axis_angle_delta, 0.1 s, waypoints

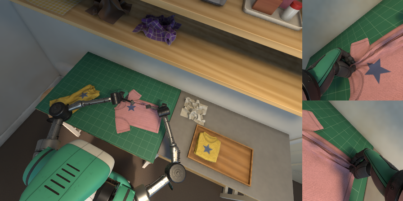R 724 -185 14, 0 0 -100, 99 14 0, 1, tips 16 45 120, 21 61 124, 4 61 124, -13 60 122, -28 62 109. L 683 83 14, 1 -1 -100, -99 -15 0, 0, tips 16 -46 120, 21 -60 124, 4 -62 124, -13 -60 122, -28 -62 109. Base. Camera 220 -203 1007, 48 10 -87, 39 -91 12

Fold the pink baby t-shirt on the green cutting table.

right position: -0.3 -0.2 -0.4; rotation: -0.23 0.97 -0.06 0.7; gripper: 0.0; thumb: 0.1 1.1 -0.5; index: -0.1 -0.9 -0.3; middle: 0.0 -0.3 -0.1; ring: 0.0 -0.1 0.0; little: 0.0 -0.1 0.0
left position: -0.3 -0.1 -0.4; rotation: 0.10 0.73 -0.68 0.7; gripper: 0.0; thumb: 0.1 -1.2 -0.5; index: 0.0 1.0 -0.3; middle: 0.0 0.3 -0.1; ring: 0.0 0.2 0.0; little: 0.0 0.1 0.0
base: 0.0 -0.1 0.0
